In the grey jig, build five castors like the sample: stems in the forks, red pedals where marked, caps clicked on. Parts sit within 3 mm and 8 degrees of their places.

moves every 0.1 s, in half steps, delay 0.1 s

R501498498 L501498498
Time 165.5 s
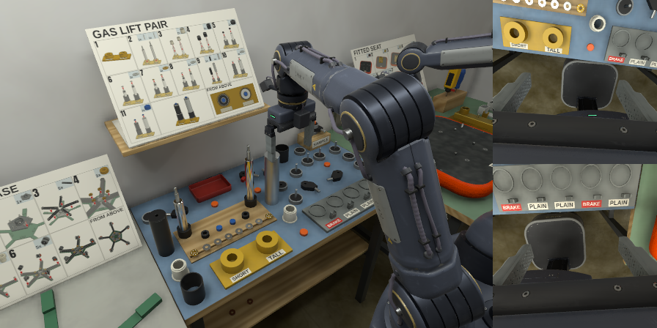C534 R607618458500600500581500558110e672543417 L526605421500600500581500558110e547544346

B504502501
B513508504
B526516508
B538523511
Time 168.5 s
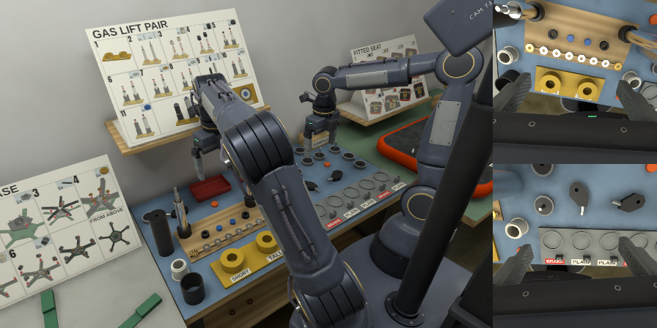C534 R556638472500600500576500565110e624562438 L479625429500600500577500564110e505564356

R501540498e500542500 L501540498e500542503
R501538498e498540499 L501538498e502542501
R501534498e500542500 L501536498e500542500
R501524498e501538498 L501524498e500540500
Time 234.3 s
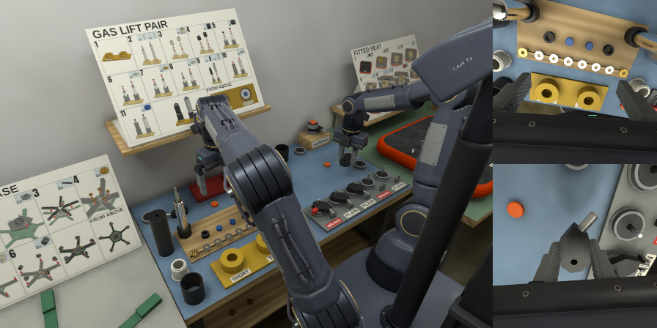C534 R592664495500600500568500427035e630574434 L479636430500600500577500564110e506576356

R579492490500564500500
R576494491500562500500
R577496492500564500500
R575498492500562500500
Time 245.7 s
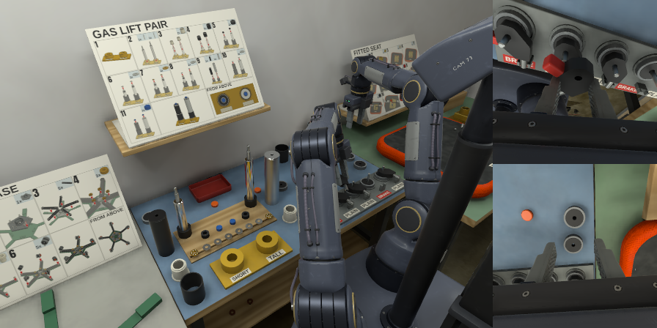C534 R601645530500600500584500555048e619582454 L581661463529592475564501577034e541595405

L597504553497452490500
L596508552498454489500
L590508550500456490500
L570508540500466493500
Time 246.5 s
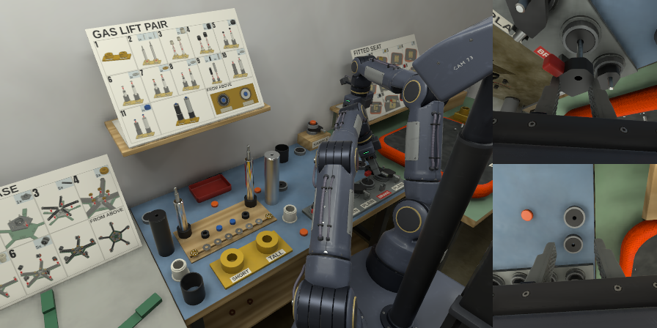C534 R601645530500600500584500555048e619582454 L611664479547588490521500598034e554607413

hold
L500504497
L501508496
L501512496
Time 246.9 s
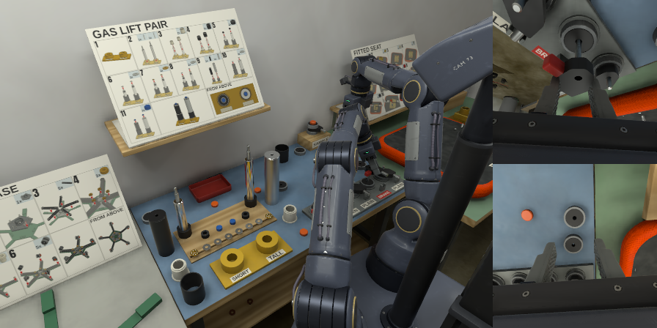C534 R601645530500600500584500555048e619582454 L611664480547588490521500598034e554607413

L500510497
L498512499
L500512497
L500506497
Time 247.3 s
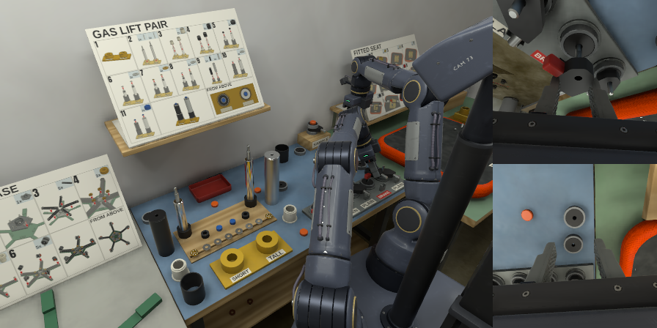C534 R601645530500600500584500555048e619582454 L611667480547588490521500598034e554607413

hold
hold
hold
L500514497
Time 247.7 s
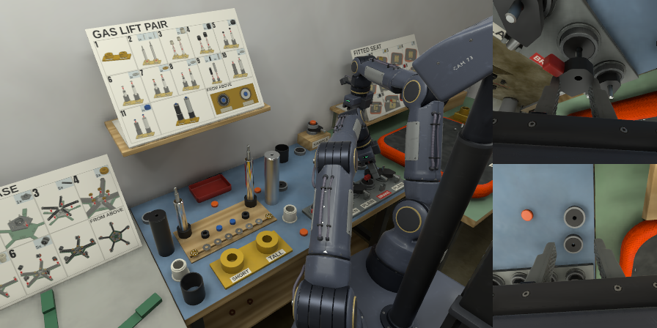C534 R601645530500600500584500555048e619582454 L611668480547588490521500598034e554607413

L500528497
L500532497
L500526497
L500518497
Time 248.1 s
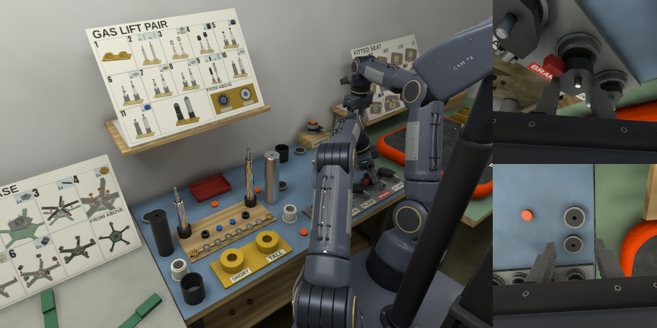C534 R601645530500600500584500555048e619582454 L611674479547588490521500598034e553608414

L500510497500500500513
hold
hold
hold
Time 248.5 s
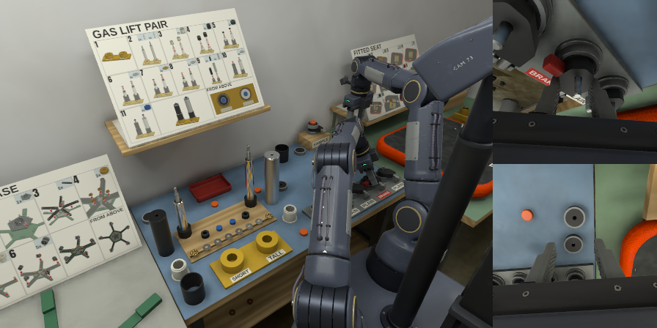C534 R601645530500600500584500555048e619582454 L611676480547588490521500598034e553609414

hold
hold
L500496497
L500476497
R500502497 L500456497
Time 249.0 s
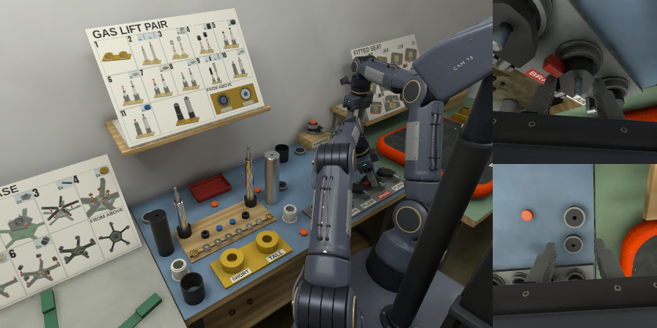C534 R601645530500600500584500555048e619582454 L611676479547588490521500598047e553609414

R500518497 L498444496
R500542497500500500517 L492444494502502501500
R500572497 L472458485502508504500
R500592497 L447478474503514507500
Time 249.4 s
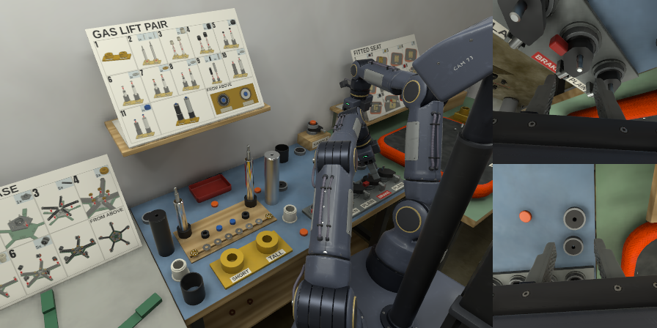C534 R601652531500600500584500555048e619582455 L609664479546588490522500598047e552605412

R500600497 L423490464501520508500
R501596498 L407494455502526511500
R500578497 L399494449503530512500
R500552497 L399492449506530512500
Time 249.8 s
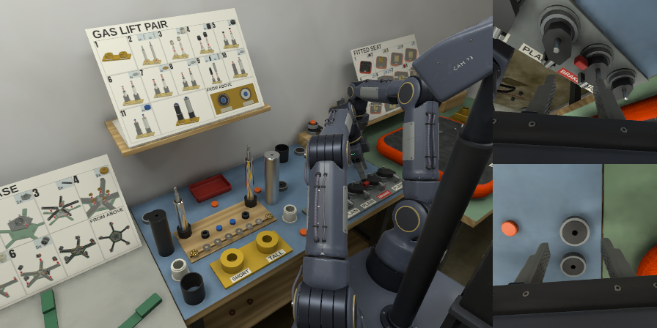C534 R601673531500600500584500555065e618586460 L592663471538591485537500593047e543596406

R500524497 L399492449506530512500
L402494451505528511500
L399496452505528511500
L397496451506528512500e450470459
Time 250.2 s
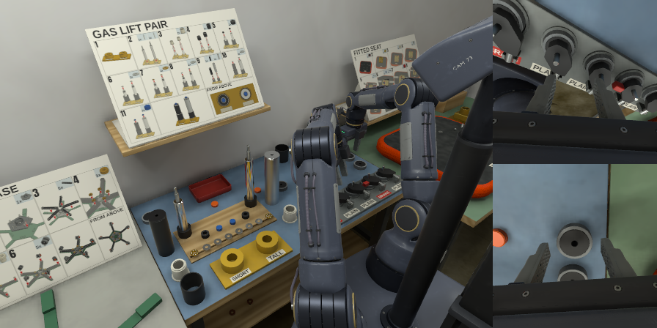C534 R601678531500600500584500555065e617586461 L571661462528594482556499583047e533588397

L400496450506530512500
L403496450507530510500
L400496450509528509500
L400494450510528510500
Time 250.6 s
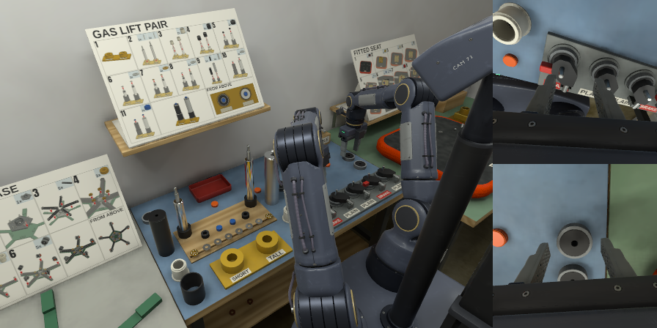C534 R601678531500600500584500555065e617586461 L550661452517597483572500569047e523581386

L399496452510528510500
L397496451509530509500
L400496450510528507500
L402494451510528507500
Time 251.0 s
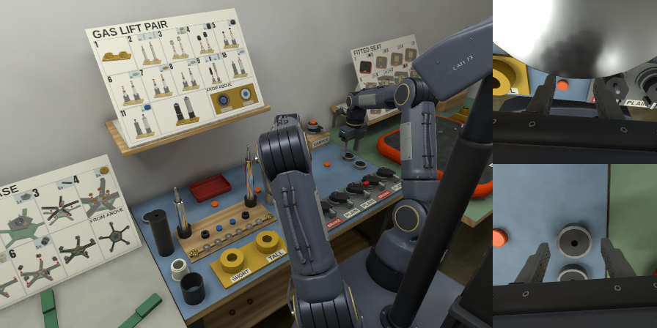C534 R601678530500600500584500555065e617586461 L530660443509599487584500554047e517578377

L401494453510528507500
L401494453511528505500
L404496453511528505500
L407496455511526505500
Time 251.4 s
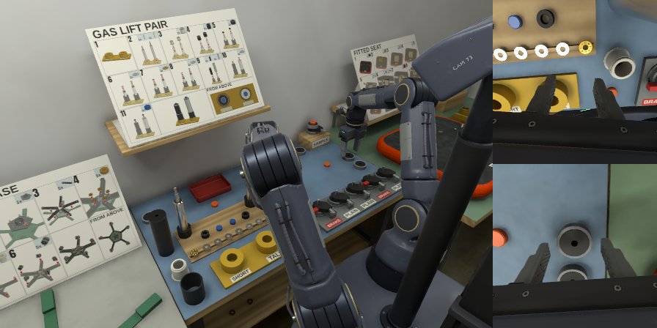C534 R601678531500600500584500555065e617586461 L507659433502600495594499533047e509575360

L429496466508520503500
L450496477506514502500
L475498487
hold
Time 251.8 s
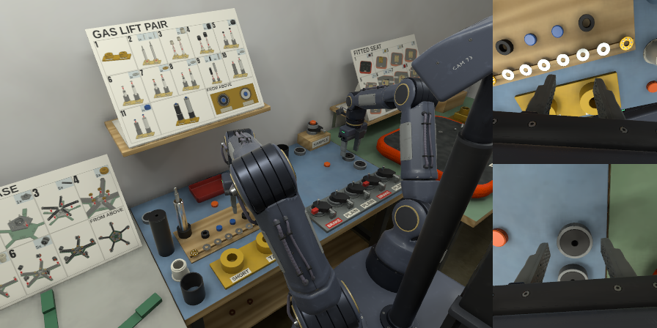C534 R601678530500600500584500555065e617586461 L494659427500600500598500521047e507575354

hold
hold
L501498498
R501500498
